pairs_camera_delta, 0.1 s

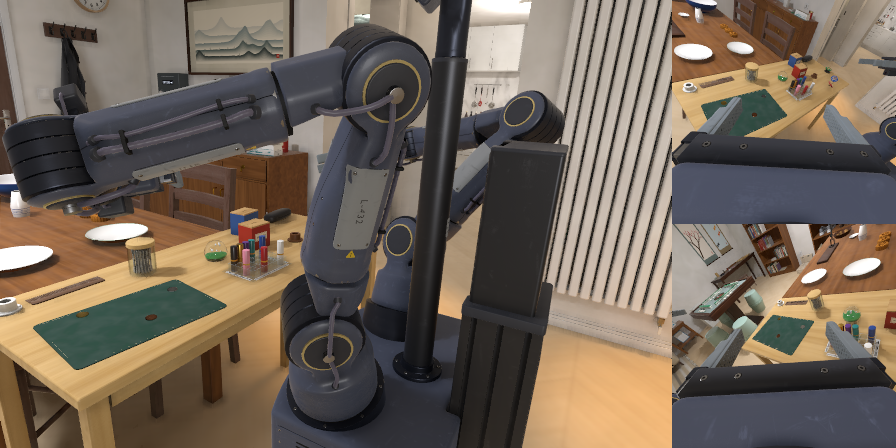R -34 -149 1038, -97 23 -4, -3 6 100, 110. L -291 -53 606, -16 2 99, 97 -20 16, 110. Base. Camera 495, 4 -96 -29

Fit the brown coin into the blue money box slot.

R: position x=+1 y=+0 z=+0 rotation rx=+0.0 ry=+0.0 rz=+0.1 | L: position x=+1 y=+0 z=+0 | base forward=-14 left=-18 turn_left=+6.6
